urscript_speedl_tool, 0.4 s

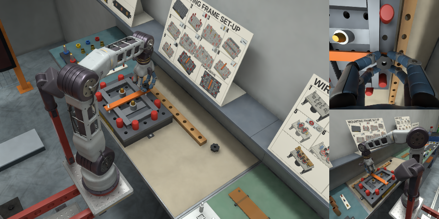R -89 1050 1132, 1 100 0, 77 -1 63, 12, tips 19 -14 145, 18 15 146, -18 15 146, -18 -15 146. Base. Camera 1161, 0 73 68, 100 0 0

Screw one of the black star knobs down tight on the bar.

speedl(in_tool([0.001, 0.001, 0.000, 0.01, -0.01, 1.05]), a=5)
rq_move(224)
set_thumb([0.001, -0.020, 0.007])
set_index([0.000, 0.033, 0.013])
set_middle([0.000, 0.037, 0.014])
set_ring([0.000, -0.037, 0.013])
set_base([0.000, 0.000, 0.000])
